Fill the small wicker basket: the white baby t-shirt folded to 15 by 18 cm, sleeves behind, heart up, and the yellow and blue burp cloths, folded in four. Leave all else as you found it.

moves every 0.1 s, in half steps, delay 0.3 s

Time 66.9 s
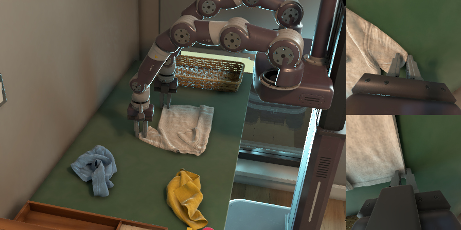C532 R495745651499600500401499512018e534628651 L472744596500600500400500509020e512631582

R500498500502500501491 L500502500500500500490
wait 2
L503502500500500503497
hold
L501502498500500500503
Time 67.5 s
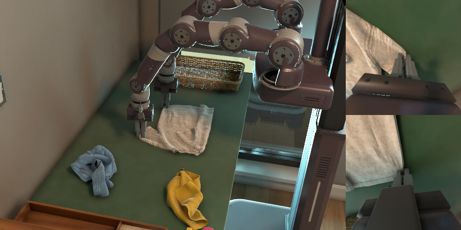C532 R495744651498600500401498512009e534628650 L472744596501600500400501509011e512631582

hold
R503500500500500500495 L503504500500500500495
L503502500499498502495
L503502500
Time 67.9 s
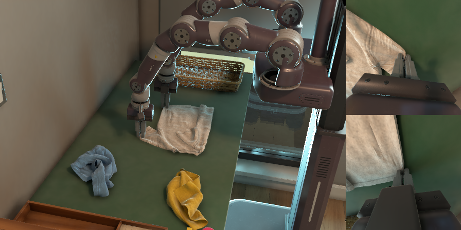C532 R495744651498600500401498512009e534628650 L472744596500600500400500510009e512631582

L503502500500500500500
hold
hold
hold
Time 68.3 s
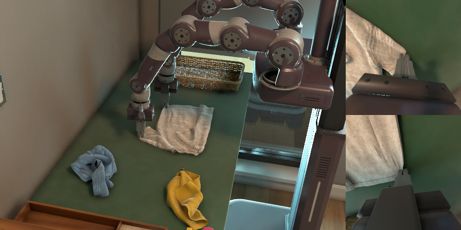C532 R495744651498600500401498512003e534628650 L472744596500600500400500509002e512631583

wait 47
R506492499500500497500 L508492499
R508486499 L515480496500500497500
R511478498498500496500 L521466495499500494500
R517474497499500494500 L528458496499500494500
R520474497499500494500 L531456495499500494500
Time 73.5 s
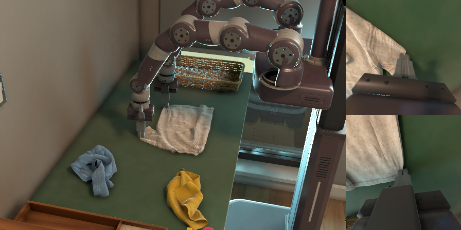C532 R495744651499600500401499512003e534628650 L472744596500600500400500509002e512630583

R521476495498500496500 L534458495498500496500
R521478495 L535460493
R522480496501502498500 L537464493500502497500
R522482496 L539466494
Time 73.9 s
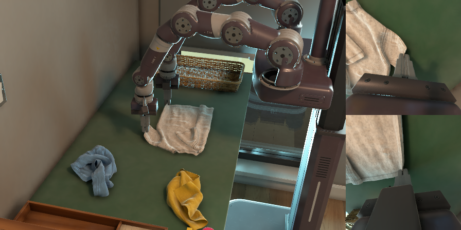C532 R498739651503600499401503512003e535623650 L477736595504600499401504509002e513621582

R524482495 L542468493
R524482495499502504500 L542470493500500503500
R522484496501502508500 L540470492
R524484498503500510500 L542472493502502504500
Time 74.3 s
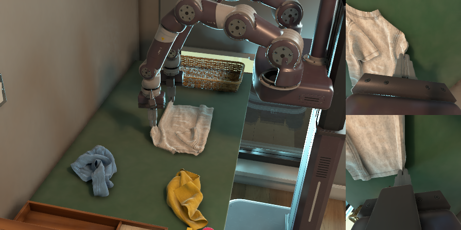C532 R502735650504600499401504513003e536618650 L485728594505600499401505510002e516611582

R525486496501500508500 L545478493501502506500
R525492496503502510500 L546486491500502507500
R525498496503502512500 L546496491501502508500
R522504496504502515500 L545508493503500510500
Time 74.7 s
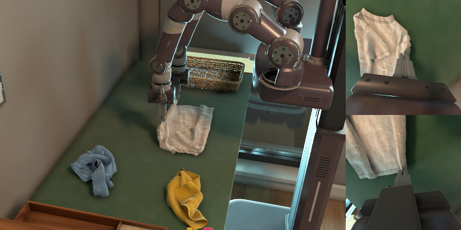C532 R507732649499600500401499514003e539612649 L493722592502600500401502511002e520601582

R521506495503500517500 L545514493503500510500
R520508492502500514500 L541514495503502507500
R522508494502502514500 L541516495503502507500
R522510496504502515500 L541520495501502508500
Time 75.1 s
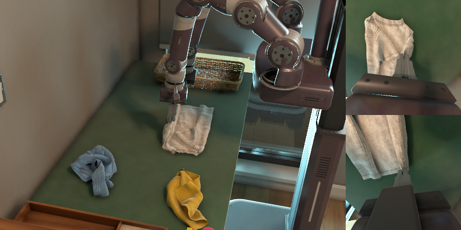C532 R512732648490599503402489515003e543609647 L503721590496600501401496512002e523597583

R525512496504502515500 L542522493499500509500
R524512498502502511500e556528498 L540526492499500509500
R517510500503500507500 L540530492501502508500
R510506500502500504500 L528522496503502507500
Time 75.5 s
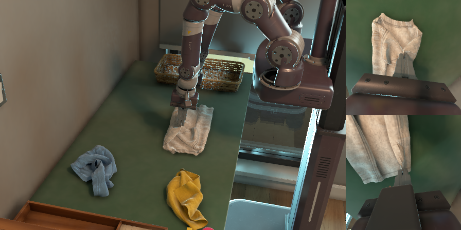C532 R515733647478598505404478515003e557614646 L511725589490599504401490513002e527599583

R506502499 L514508498e583518464
Re493498500 Le661532424
Le631524439
Le588520457
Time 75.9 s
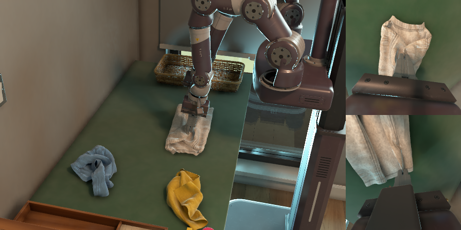C532 R518735647473596507405472515003e566618646 L518731588485599504402485513002e528605585

Le576524464
Le577522462
Le579522463
Le579522463
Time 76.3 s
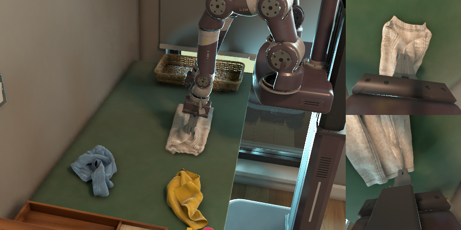C532 R519735647472596507405471515003e565618645 L519731588484599504402484513002e538606580

Le579522463
R503498500 L502498497e580520462
hold
Le580520462
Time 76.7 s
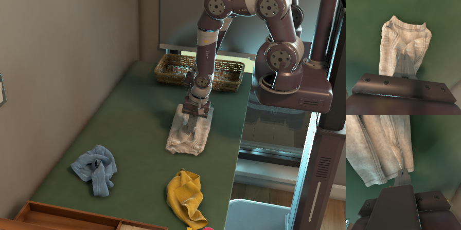C532 R519736647472596507405471515003e565618645 L519731588484599504402484513002e538606580

Le580520462
Le579522463
Le579522463
Le579522463
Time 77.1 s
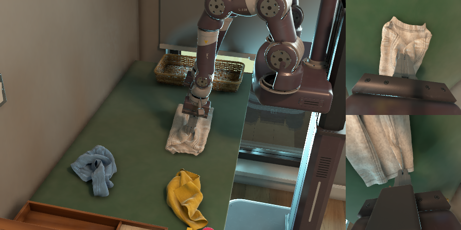C532 R519736647472596507405471515003e565618645 L519731588484599504402484513002e538606580

Le579522463
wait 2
R506502499498500499500 L506502499
R511506498498500496500 L511506498
R517510497498500496500 L514510498
R520512497499500494500 L515514496
R518512496497500493500 L517516497499502502500
R518512496497500493500 L517514497
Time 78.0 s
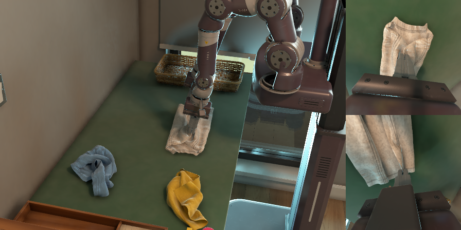C532 R520737647474596506405473516003e564618646 L520732587484599504402484513002e538606580

R517510497499500494500 L514512498500500503500
R514508498 L511508498
R507502497498500499500
hold
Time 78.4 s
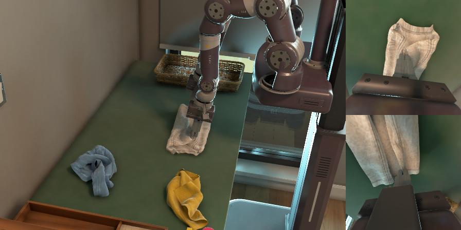C532 R524740646478598505404478516003e562618645 L523736587484599504402483514002e538609581

hold
R502500501
hold
hold
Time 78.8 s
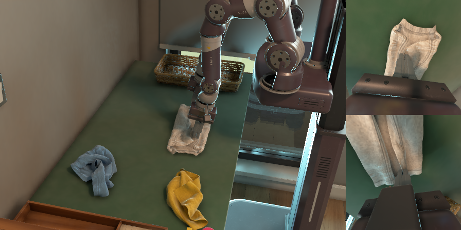C532 R525740646480598504404479516003e561619645 L524736587483598504403483514002e539611582

L502500501
R500500500 L500500503
hold
hold
hold
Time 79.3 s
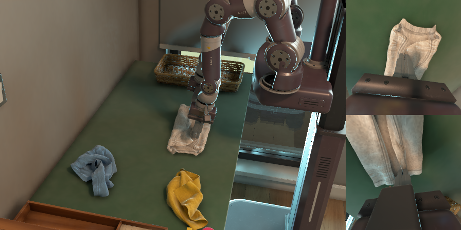C532 R525740646480598504404479516003e561619645 L524737587483598504403483514002e539611582

R500498500 L498500499
L494500501
R499498502 L490500503
R496498502 L490502503
L492502501
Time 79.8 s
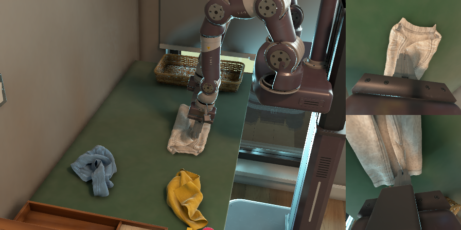C532 R524741646479598504404479516003e561619645 L524737587483598504403482514002e539611582

R498498499 L493500503
R500498500
hold
hold
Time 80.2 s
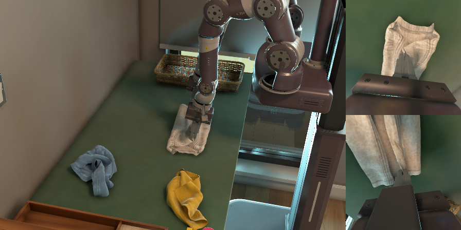C532 R523741646480598504404479516003e560619646 L521737588483598504403483514002e538612582

hold
R503498500500500500516 L501498498500500500515
hold
hold
hold
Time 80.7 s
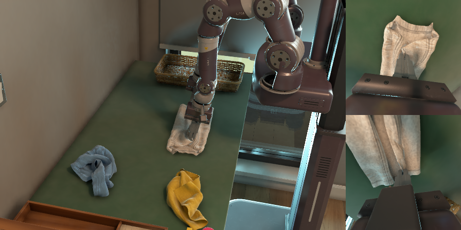C532 R523740646480598504404479516003e560619646 L521737588483598504403483514002e537612582

L502500501
hold
hold
hold
hold
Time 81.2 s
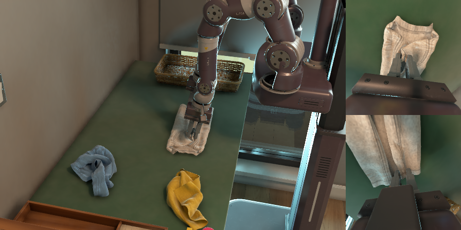C532 R523740646480598504404479516019e560619646 L521737588483598504402483514017e537612582

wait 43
R504486498 L504486498
R507474497 L507472497
R508460499500504500500 L508460499500498500500
R510452500500506497507 L508452499500496497508
R512450501497512490500 L505452494499490494500
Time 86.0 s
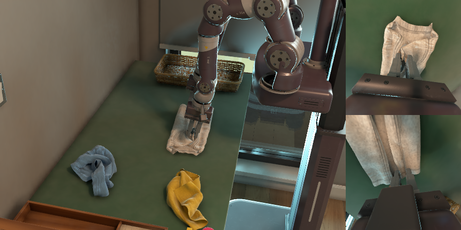C532 R524739646480598504404479516019e560618645 L521736588483598504402483514017e538611582

R509450504495520486508 L500452490500484493506
R510450507495524486500 L498456486500482490500
R510452510495524486506 L497458483500482490505
R510460510497518488500 L497466483499486492500
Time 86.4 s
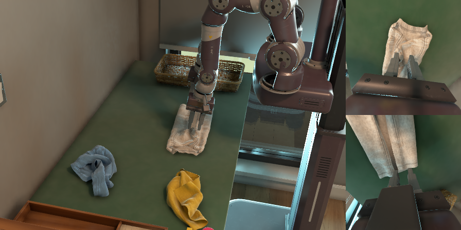C532 R526729646484599504404483523031e559607645 L522726587485599503402485509031e540602580

R509470509497514490500 L498474486499488494500
R506474509499512492500 L498478486499490494500
R507478510499512492503 L498478486499490494503
R510480510496512492500 L498480486499492494500
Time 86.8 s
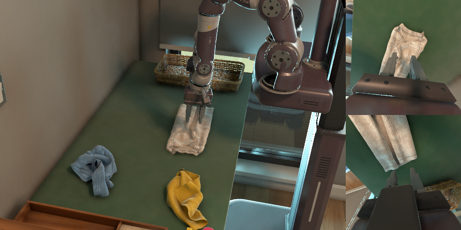C532 R527719648493600503408493538037e548594647 L521718584491600502400491497036e539593578

R509480509496510492500 L497484488500492497500
R505486504498506496500
L502496497
L503498500500500500500
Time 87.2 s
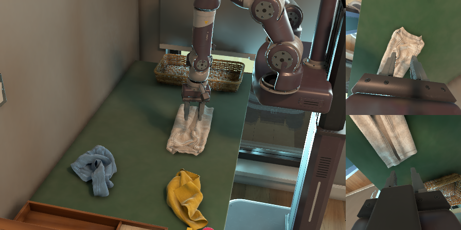C532 R528714650499600501411499546040e546589649 L520713581495600501401495490039e535588576

hold
R503500500500502500500 L499500502500502500500
R509500501499510502500 L491500506500510500500
R515500503499516502500 L481498509498518499500
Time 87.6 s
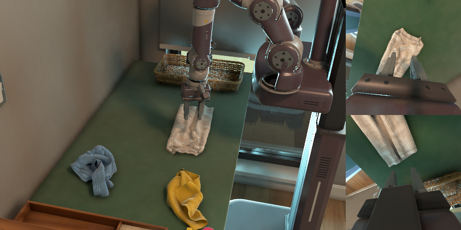C532 R528713650500600501412500548040e546588649 L520712580495600501401495488039e534587576

R518502503499520502500 L478498514500522497500
R518502503499522502500 L478500516501524498500
R518502503499524502503 L477500518500526500503
R523504502499528502500 L476498522498530499500
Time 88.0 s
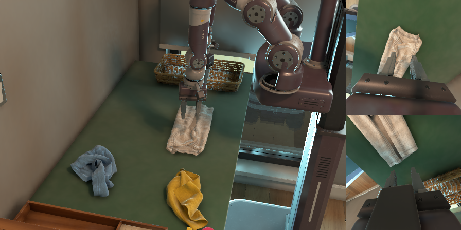C532 R530713650499600500416499555040e547588650 L517712582496600501400496497039e531586577

R523504502500532503500 L474500528497534498500
R520506502499532504500 L472500532497536498500
R522508501498532503500 L476500537498536499500
R520508500498534503500 L480502538501536498500
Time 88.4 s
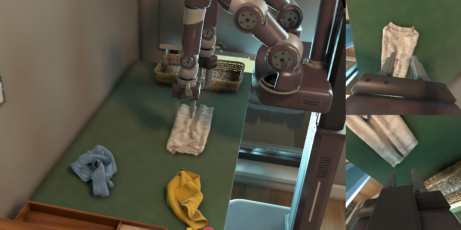C532 R534714651498600500429498570043e547588651 L512713586498600502402498519042e528588578

R520508500499534502500 L483502540501536498500
R518510499499534502500 L487502542500536497500
R516510499499532504503 L489502542498536499503
R514510498499532504500 L494504542500536500500
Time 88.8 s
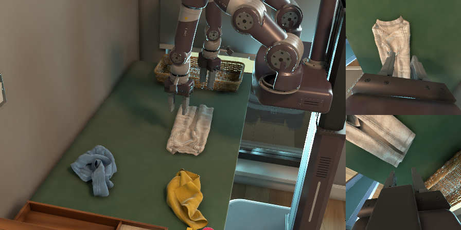C532 R538716651496600500446498584043e546589651 L507713593500600501409499541042e528590583

R512510497499534502500 L497504545501536498500
R511512498499534502500 L500504544500536497500
R508510499498530503500 L501504540500532497500
R506506499 L501502526501520498500
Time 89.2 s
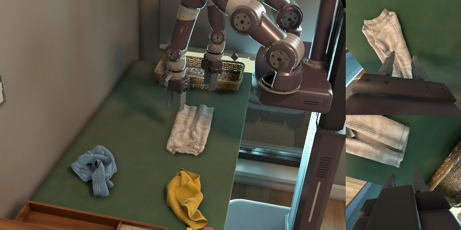C532 R541719651493600501471497596046e544591650 L504715603502600500426501567045e528593589

R503502500500504500500
L503498500502500501500
Re498500499 L502498497e510506493
Re496500499 Le515510489
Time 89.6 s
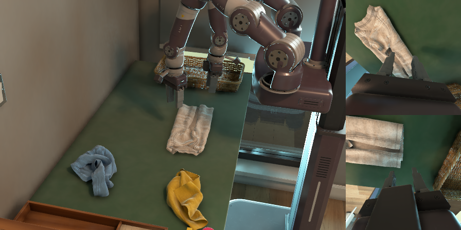C532 R542721651492600501488498599046e543594650 L504715610504600499439503580045e529596594

Re496502499 Le517512490
Re496502499 Le514512491
Re498502499 Le517514490
Re500502500 Le518516489
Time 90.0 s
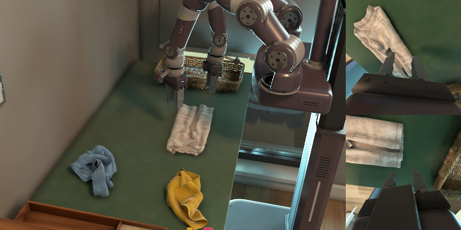C532 R542721651493600502488497599046e543594650 L504715610503600500440502580045e531597592

Re500502500 Le521518488
Re500502500 Le522520486
Re500502500 Le523522485
Re500502500 Le525524486
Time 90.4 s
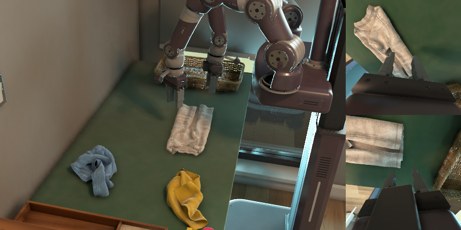C532 R542721651493600502488497599046e542594650 L504715610503600500439502580045e534600590

Re500502500 Le526526484
Re500502500 Le526528484
Re500502500 Le526530484
R503500500499508502500e498500499 L506502509500508500500e519528494
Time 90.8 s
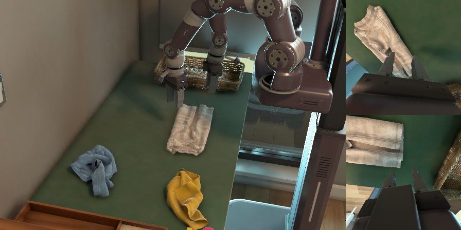C532 R542721651493600502488497599046e542594650 L504715610503600500439502580045e540604587

R504506498499520502500 L509504529498522499500e508522513
R504514498498526503500 L512510548498532499500
R504516495496524502500 L515518561498536499500
R503518492494522501500 L517524569498536499500
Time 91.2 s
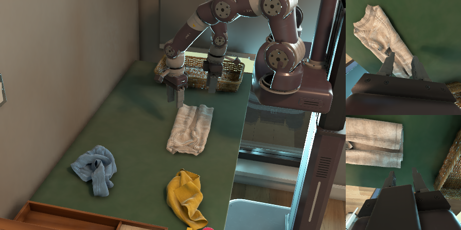C532 R542721651492600502492498600046e542594650 L505716612503600500443502582045e545610584

R503518490494520501500 L521528570498532499500
R501518488494518501500 L523530571500530500500
R502518487496516502500 L523534571500528500500
R502518487496514502500 L522536568500526500500
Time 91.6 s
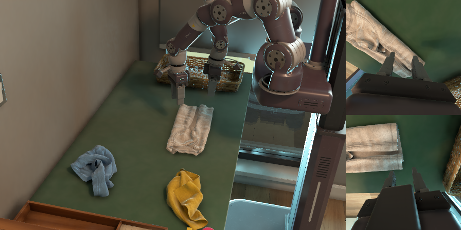C532 R543725650492600500510501599046e540598649 L508720625504600496466505594045e545615592

R499516487496514499500 L523534566500526500500
R498514489496514499500 L521530560502522501500
R499512492497510500500 L518524547502516501500
R500508493499506502500 L512514531502510501500
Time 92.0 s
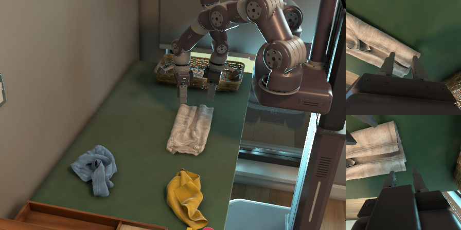C532 R543729647491600499521503598046e538603647 L512727638504600494484506599045e545624603

hold
L502500501
hold
L501498498500500500500
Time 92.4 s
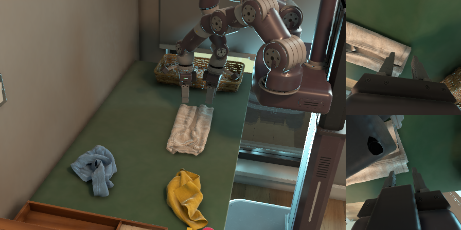C532 R542732646490600497529505596046e536606646 L516732649502600494497507600045e547631609

hold
L501498498
hold
hold
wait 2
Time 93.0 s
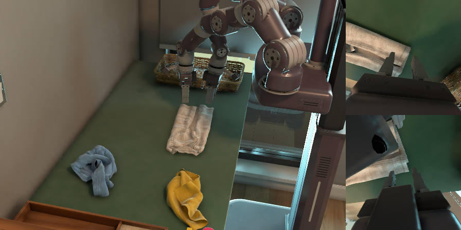C532 R542732646490599497528505596046e536606646 L515732649502600494497506600045e547631610

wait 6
R503504500 L500504500
R503512500 L500510500
R503520500 L500516500
R503524500 L500520500
R504524498 L499522502
R504524498 L499520504
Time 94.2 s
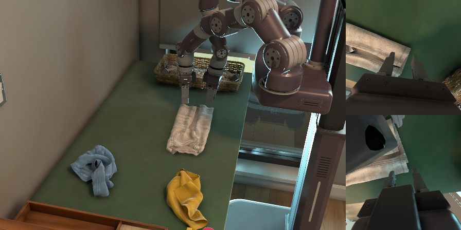C532 R542734646490599497528505596046e536607646 L515734649502600494497506600045e547632610

R504526498 L499520504
R504526498 L501518506
R502520497 L500512507
R502514497 L499506509
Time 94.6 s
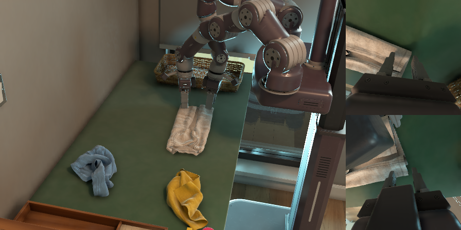C532 R543739646490599497529505596046e533613646 L515740649503600493497507600045e546637611

R501498498 L501498498500500500500
hold
hold
R501494498 L503494500500500500500
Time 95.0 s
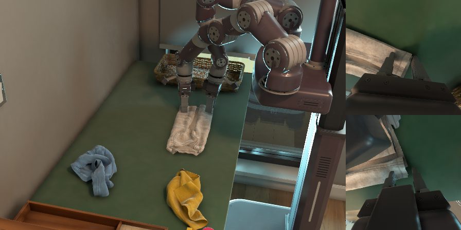C532 R543743646490599497529505596046e532618647 L515743648503600493497507600045e545641611

hold
hold
hold
R501494498497500500500 L502496501503500500500
